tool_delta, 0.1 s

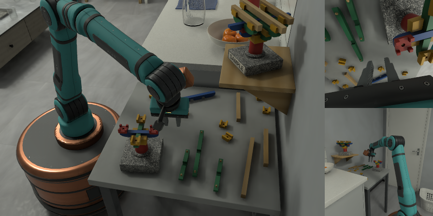R -12 671 737, 5 94 34, -99 -1 16, 28. Base. Camera 805, -4 64 77, 100 7 0

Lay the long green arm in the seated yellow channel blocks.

R523449541503525504500 B500500500
